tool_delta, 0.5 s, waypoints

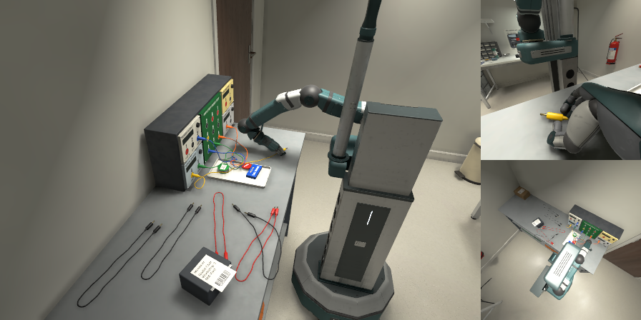R 217 855 1276, 62 71 33, 47 0 -88, 11, tips 18 28 106, 17 65 108, 7 43 75. Base. Camera 857, 0 58 81, 100 0 0

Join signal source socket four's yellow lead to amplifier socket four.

R494500506500499500491t500506500i501494501m500500500 B500500500
